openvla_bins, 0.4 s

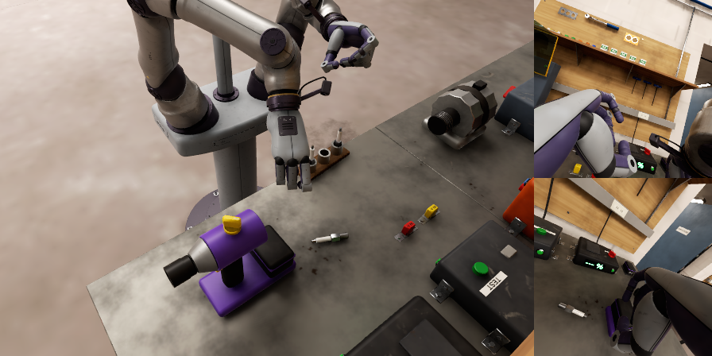R 58 14 779, 4 78 63, 6 62 -78, 8, tips 17 30 113, 25 71 114, 5 36 99, -11 30 88. L 161 -226 801, -27 90 -35, -77 2 63, 12, tips 17 -26 114, 25 -73 114, 6 -36 99, -11 -31 88. Camera 1630, 1 -66 -75

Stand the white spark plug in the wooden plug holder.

72 78 133 116 140 86 18 128 128 128 128 128 128 128 128 128 128 128 128 127 174 111 158 156 155 19 128 128 129 128 129 128 128 127 128 128 129 128
